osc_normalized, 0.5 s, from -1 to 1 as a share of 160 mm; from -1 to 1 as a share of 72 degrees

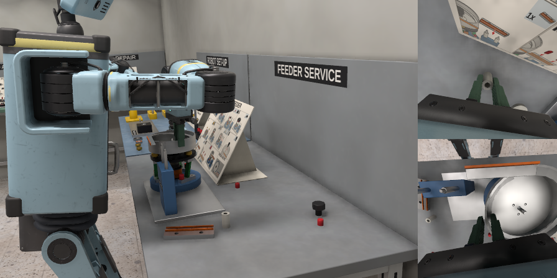R 294 31 187, -1 2 -100, -17 98 2, 15. L 353 418 32, 0 0 -100, 15 -99 0, 21. Base. Camera 101 -1165 494, 23 94 -24, 97 -25 -6

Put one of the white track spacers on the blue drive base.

[0.021, -0.082, 0.210, 0.000, 0.000, 0.000, 0.72, -0.057, -0.211, 0.316, 0.000, 0.000, 0.000, 1.00, 0.000, 0.000, 0.000]
